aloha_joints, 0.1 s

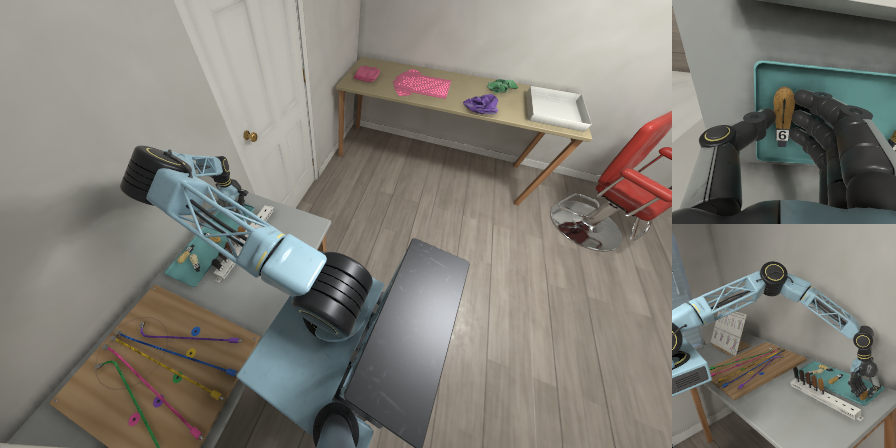R joints -2 75 -40 76 -125 -49 26, 796 -281 7, 0 0 -100, -17 98 0, 21, tips 0 -23 175, 30 21 178, 0 21 178, -30 20 178. Torso joints 698. Base. Camera -25 141 968, 28 -50 -82, -87 -49 0
[-0.035, 1.305, -0.696, 1.327, -2.182, -0.861, 0.462, 0.14, 0.000, -0.023, 0.175, 0.030, 0.021, 0.178, 0.000, 0.021, 0.178, -0.030, 0.020, 0.178, 0.698, 0.000, 0.000, 0.000]

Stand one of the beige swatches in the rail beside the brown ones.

[-0.031, 1.310, -0.692, 1.322, -2.180, -0.863, 0.460, 0.04, 0.000, -0.018, 0.174, 0.030, 0.019, 0.178, 0.000, 0.019, 0.177, -0.030, 0.019, 0.177, 0.698, 0.000, 0.000, 0.000]
